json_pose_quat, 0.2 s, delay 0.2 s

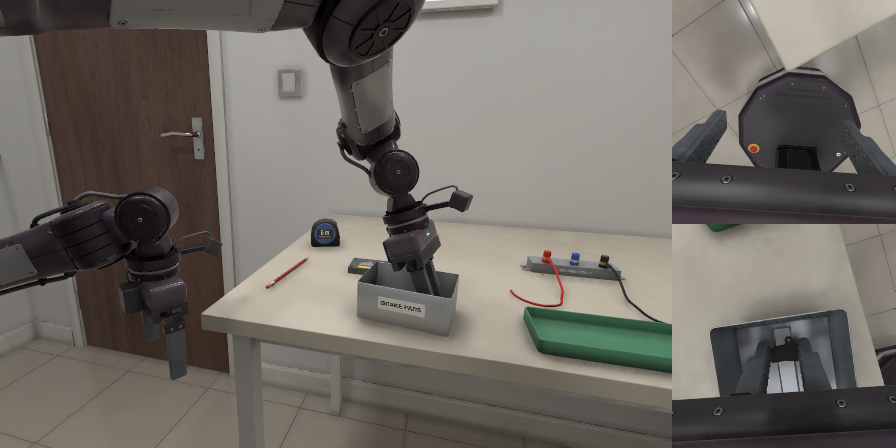R 624 -153 786, 13 -34 -93, -93 -36 0, 26. L 294 88 723, 0 0 -100, 0 -100 0, 110. Camera 163 -444 1044, 64 72 -25, 75 -66 1
{"right": {"position": [0.624, -0.153, 0.786], "rotation": [0.104, 0.811, -0.555, 0.151], "gripper": 0.026}, "left": {"position": [0.294, 0.088, 0.723], "rotation": [0.000, -1.000, 0.000, 0.001], "gripper": 0.110}}

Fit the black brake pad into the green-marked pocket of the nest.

{"right": {"position": [0.626, -0.151, 0.842], "rotation": [0.094, 0.845, -0.502, 0.158], "gripper": 0.015}}
